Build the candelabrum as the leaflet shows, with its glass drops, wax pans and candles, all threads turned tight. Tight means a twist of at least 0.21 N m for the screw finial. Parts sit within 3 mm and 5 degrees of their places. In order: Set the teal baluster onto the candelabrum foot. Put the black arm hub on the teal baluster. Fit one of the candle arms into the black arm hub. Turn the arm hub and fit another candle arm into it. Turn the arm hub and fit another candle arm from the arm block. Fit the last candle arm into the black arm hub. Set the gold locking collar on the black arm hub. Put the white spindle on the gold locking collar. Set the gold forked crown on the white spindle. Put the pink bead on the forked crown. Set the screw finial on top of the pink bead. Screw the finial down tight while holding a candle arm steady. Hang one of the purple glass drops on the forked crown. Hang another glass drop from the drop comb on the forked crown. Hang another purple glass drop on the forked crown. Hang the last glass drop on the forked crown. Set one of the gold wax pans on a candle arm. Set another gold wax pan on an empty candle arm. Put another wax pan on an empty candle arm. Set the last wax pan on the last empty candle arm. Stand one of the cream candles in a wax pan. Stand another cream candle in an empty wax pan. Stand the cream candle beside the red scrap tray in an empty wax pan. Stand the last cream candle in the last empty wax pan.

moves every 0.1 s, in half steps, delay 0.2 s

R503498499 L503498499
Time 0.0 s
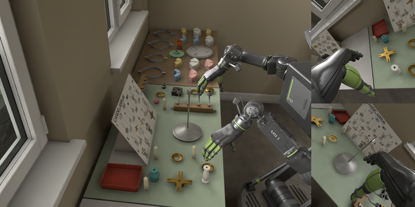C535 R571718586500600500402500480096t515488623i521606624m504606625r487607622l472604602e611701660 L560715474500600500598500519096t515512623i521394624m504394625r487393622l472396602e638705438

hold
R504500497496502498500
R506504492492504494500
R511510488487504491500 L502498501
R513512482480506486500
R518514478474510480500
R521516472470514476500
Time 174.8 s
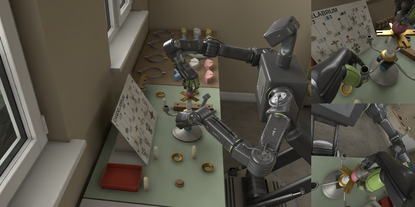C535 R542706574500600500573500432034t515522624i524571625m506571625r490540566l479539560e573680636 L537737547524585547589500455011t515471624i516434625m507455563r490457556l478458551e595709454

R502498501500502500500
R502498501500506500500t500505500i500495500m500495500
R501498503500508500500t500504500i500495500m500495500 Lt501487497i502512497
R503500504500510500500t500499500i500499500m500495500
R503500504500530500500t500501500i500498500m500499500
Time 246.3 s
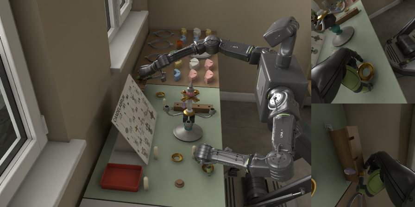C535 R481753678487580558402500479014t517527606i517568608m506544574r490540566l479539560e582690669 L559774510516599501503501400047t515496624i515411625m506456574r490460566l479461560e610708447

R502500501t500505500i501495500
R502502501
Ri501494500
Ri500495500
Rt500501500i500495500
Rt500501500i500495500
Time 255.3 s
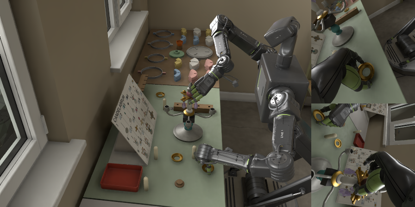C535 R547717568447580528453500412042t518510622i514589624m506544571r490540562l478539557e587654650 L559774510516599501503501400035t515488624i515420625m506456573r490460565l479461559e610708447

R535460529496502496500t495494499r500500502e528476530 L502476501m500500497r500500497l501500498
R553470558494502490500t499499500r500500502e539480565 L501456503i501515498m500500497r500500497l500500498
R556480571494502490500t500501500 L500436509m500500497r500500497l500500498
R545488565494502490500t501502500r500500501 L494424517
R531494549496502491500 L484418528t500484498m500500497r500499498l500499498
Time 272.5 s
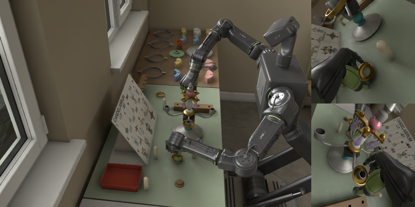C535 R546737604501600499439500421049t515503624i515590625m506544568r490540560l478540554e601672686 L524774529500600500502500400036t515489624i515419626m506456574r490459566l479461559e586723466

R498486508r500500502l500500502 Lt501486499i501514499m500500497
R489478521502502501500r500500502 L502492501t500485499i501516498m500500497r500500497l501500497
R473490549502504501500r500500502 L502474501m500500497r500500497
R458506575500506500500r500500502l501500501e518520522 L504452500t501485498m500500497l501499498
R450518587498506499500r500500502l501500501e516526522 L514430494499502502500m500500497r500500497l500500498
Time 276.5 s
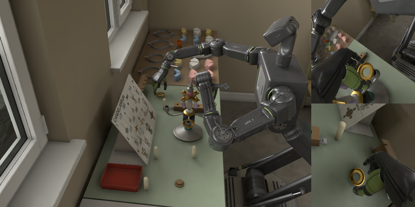C535 R506768667501600500426500433047t515504624i515589625m506543574r490540566l479539559e595702685 L569729576500600500453500412035t514488625i515421625m506454563r490457556l478458551e565711488

R503504499 L504500497t502484498
R503508499
R501508498499502502500 L504500497
R501508498 L503498495
R503508499 L503498495
R503508499 L504500496
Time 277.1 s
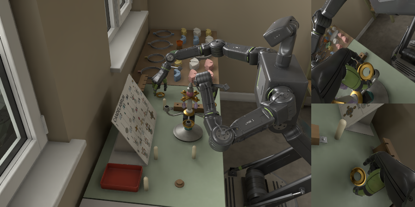C535 R506770667500600499426500433047t515504624i515589625m506543574r490540566l479539559e595703685 L570729576500600500453500412035t515488625i515421625m506454563r490457556l478458551e565711488

R501510498 L504500496
R501510498 L504500496
R503506499 L505500494
R503502499 L508502493
L509502491
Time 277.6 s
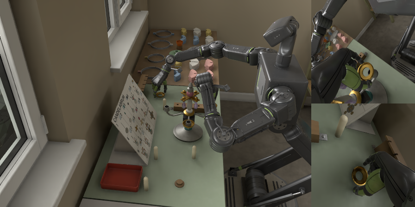C535 R506773667500600499425499433047t515504624i515589625m506543574r490540566l479539559e594705684 L570730575500600500453500412035t515488625i515421625m506454563r490457556l478458551e566711487

L507502490
L506502492
L504504496
L501506498
L501508498
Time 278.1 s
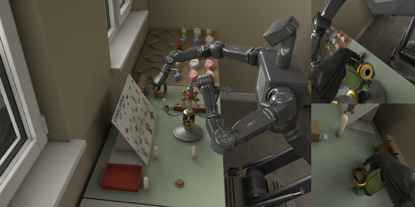C535 R506773667500600499425499434047t515504624i515589625m506543574r490540566l479539559e594705684 L572731573500600500453500412035t515488625i515421625m506454563r490457556l478458551e567712485

L503510499
L503510499
L501508498
L501508498
L501510498
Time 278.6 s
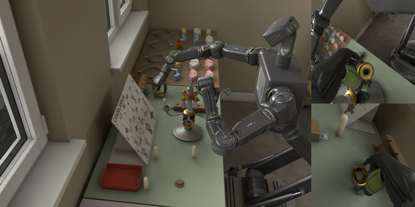C535 R506773667500600499425499434047t515504624i515589625m506543574r490540566l479539559e594705684 L572733573500600500453500412035t515488625i515421625m506454563r490457556l478458551e568713484

L501510498
L501510498
L503508499
L503506499
L501504498
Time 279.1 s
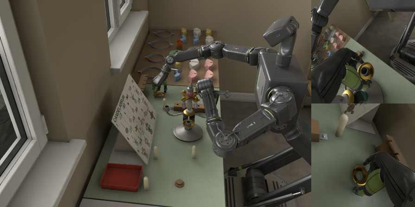C535 R506773667500600499425499434047t515504624i515589625m506543574r490540566l479539559e594705684 L572737573500600500453500412035t515488625i515421625m506454563r490457556l478458551e568715484

Lt500485498
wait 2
Rt500506500i500495500 Lt499490499i501510499
R501500498 L501498498t500498500i500502500
Ri500495500 Lt500501500i500498500
Rt500505500i500495500 Lt500504500i500497500
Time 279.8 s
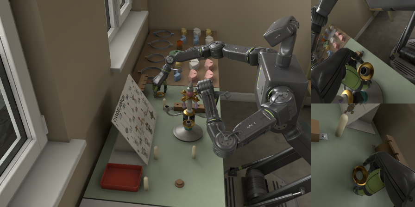C535 R506773667500600499425499434043t515507624i515587625m506543574r490540566l479539559e594705684 L572737573500600500453500412035t515488624i515421625m506454563r490457556l478458551e569715484

Rt500504500i500495500 Lt500506500i500493500m500500501r500501501l500500501
Rt500504500i500495500 L503498499t500507500i500492500m500501505r500502504l500501504
Rt500504500i500495500 Lt500504500i500495500m500502507r500501503l501503504
R503498499t500501500i501497500 Lm500502507r500502506l500501504
Rt500507500i501492500m500500498r500500498l500500499 Lt500499500m500500506r500501504
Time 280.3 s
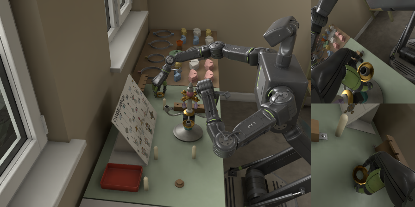C535 R506774667500600499425499434035t515512624i514581625m506543574r490540566l479539559e594706684 L572737573500600500453500412046t514495624i515412626m506455566r490458558l478459553e569715484

Rt501512499i502487499m500500497r500500497l500500497 L504496497m500500504r500500504l500500502
R503496499t501514498i501486498m500500497 L508484488501494498500m500500503r500500503
R504492497t501516498i501485498m500500497r500500497 L516474477502486496500l501500502
R504474493502498501500i501484498m500500497r500500497l501501498 L532480449502470492500r500500502
R502452483m500500497l501501498 L539492423502452487500r500500501l500500502
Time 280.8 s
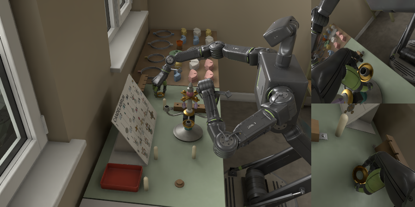C535 R506774667500600499425499434033t515514624i515580626m506543571r490540563l478540557e594706684 L572736572500600500454500411046t515495624i515411626m506457573r490459564l478460557e569715483

R504434457500494500500m500500497r500500497l501501498e498460504 L517498408503444486500
R506428431500490500500m500500497l500500498e494454499 L488500404504444484500
R503428419500490500500m500500497r500501497l500500498e494458495 L464500403504444484500
R505434415500490500500e489464490 L448500404504444484500
R506438413500490500500m500501498r500501498l500501498e488460485 L441500408503446486500l501501501
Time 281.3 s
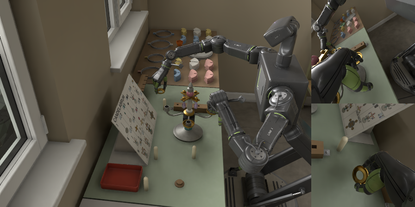C535 R506759657499600500429499430033t515513624i515579625m506543566r490540559l479541553e595698686 L575734550512599507500507400046t515495624i515411626m506457574r490459566l478460559e590710458

R506442409498488499500 L443504413501446485500
R506450404498488499500 L439516431501444485500
R507458403500490500500m500501499r500501499 L432530452503444486500
R505460402500490500500e476472463 L426548478503444486500
R505462402500490500500e474472458 L427558499503448486500
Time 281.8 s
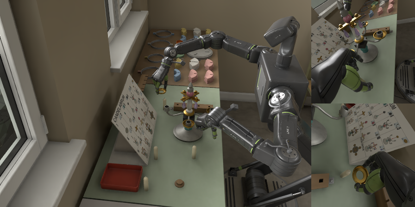C535 R508745632500600500437500423033t515513624i515579625m506544564r490541557l478541551e591688681 L559736529520596518552505415046t515495624i515411626m506457574r490459566l479461560e612700445

R507462403500488500500i502485498r499502499e472474452 L447558507502462492500
R507462403500488500500e474476449 L471548508500478496500
R508460401497490501500e473480446 L490526506
R508460401497490501500e473482442 L500506504499498502500
R508462403500490500500e474482435
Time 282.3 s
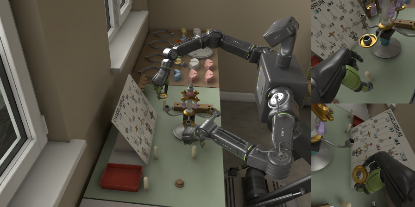C535 R509735605500600500445500417034t515513624i515579626m506545563r490543556l478542551e584681669 L544751528522594527578500438046t515495624i515411626m506457574r490459566l479461560e608705447

R508464405500490500500e476484432
R507476420499492502500e479492440
R505492442499494502500e488500458
R503504472
R503510495t502516498
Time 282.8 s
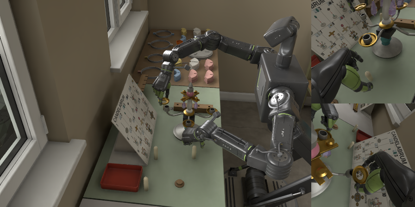C535 R510727580500600500452500412034t515513624i515579626m506545563r490543556l478542551e578676653 L544751528521594527578500438046t515495624i515411626m506457574r490459566l479461560e608705447

hold
hold
L502498501
hold
R502498501
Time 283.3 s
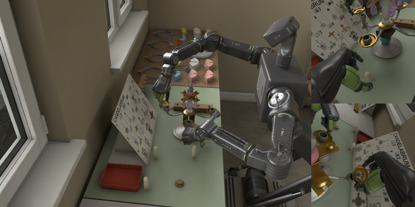C535 R510729578500600500453500412034t516513624i515579626m506545563r490543556l478542551e577677650 L544751528521594527578500438046t515495624i515411626m506457574r490459566l479461560e608705447

hold
hold
L503496504
hold
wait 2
L501500503t500489500i500511500
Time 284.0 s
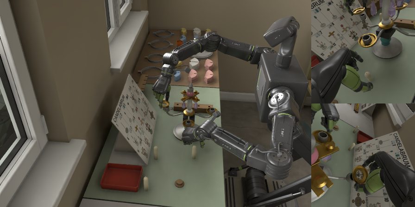C535 R510729578500600500453500412034t516513624i515579626m506545563r490543556l478542551e577677650 L544751528521594527578500438046t515495624i515411626m506457574r490459566l479461560e608706447

R504498502 L502506501
R506498501 L502510501t500490500i500511500
L502510501t500491500i500507500
R505498503 L504508502t500492500i500506500
L504508502t500502500i500503500
R505498503500498500500 L504510502500498500500t501497499i501509499m500500499r500500499l500500499
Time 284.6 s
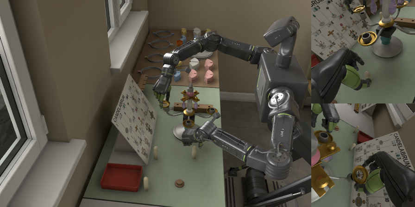C535 R511729577500600500453500412034t516513624i515579626m506545563r490543556l478542551e577677651 L544752528521594527578500438029t515484625i515423626m506457574r490459566l479461560e608706448

R505498503 L501510503t501498499i501503499m499500500r500500501l500499500
R505500503 L501508503500500500500t501491499i501507499m500500499r500500499l500499499
L502508501t500500501i500499500m500500501r500500501l500500501
R505498503 L502510501t500496499i500505499m500500499r500500499l500500499
R506498501 L502510501t499502501i499497501m500500501r500500501l500500501
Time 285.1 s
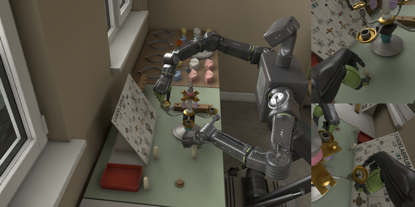C535 R512729578500600500454500411034t516513624i515579626m506545563r490543556l478542551e577677651 L544756529521594527579500438017t515476624i516432625m506457573r490460566l479461559e608707448

L504508502t500501500
R505500503 L504508502
R509500505 L501510503
R510500503 L501506503
R510500503
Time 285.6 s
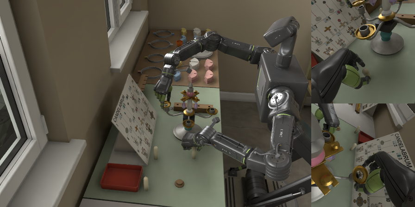C535 R512730578500600500454500411034t516513624i515579626m506545563r490543556l478542551e577677652 L545759528521594527579500438018t515476624i515430626m506457574r490460566l479461560e608707448

R508502502
R505504503
R504508502t502516498i500485498
R502508501
R502508501
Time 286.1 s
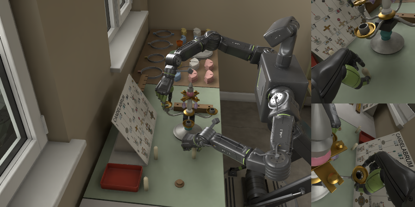C535 R514731578500600500454500411034t516513624i515579626m506545563r490543556l478542551e578677653 L545760529521594527579500438018t515477624i515430626m506457574r490460566l479461560e608708448

R504508502
R504508502
R502508501
R502510501
R504510502
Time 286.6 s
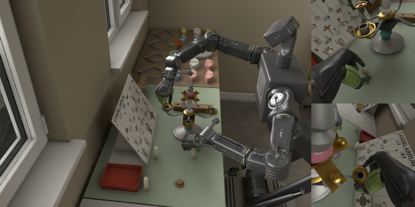C535 R514734578500600500454500411034t517513624i514579625m506545563r490543556l478542551e577679654 L544760529521594527579500438018t515477624i515430626m506457574r490460566l479461560e608708448

R504508502
R504508502
Rt500516498
R501500503
hold
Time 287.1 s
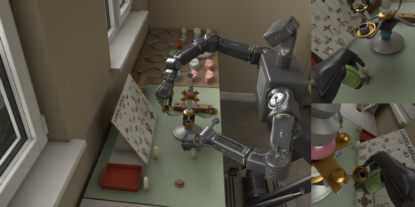C535 R514737578500600500454500411034t517513624i514579625m506545563r490543556l478542551e577680654 L544760529521594527579500438018t515477624i515430626m506457574r490460566l479461560e608708448

hold
hold
Rt499516498i503485498
R504500502
R504500504
Re501492498
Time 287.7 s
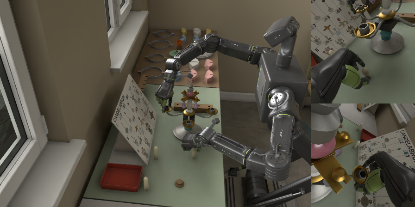C535 R514737578500600500454500411034t516513624i514579625m506545563r490543556l478542551e577681654 L544760529521594527579500438018t515477624i515430626m506457574r490460566l479461560e608708448

hold
hold
Rt501514498i501486498 L502498501t500498500i500504500
Rt500506500i500494500 L502500501t500495500i500506500
Rt500499500i500501500 Li500507499
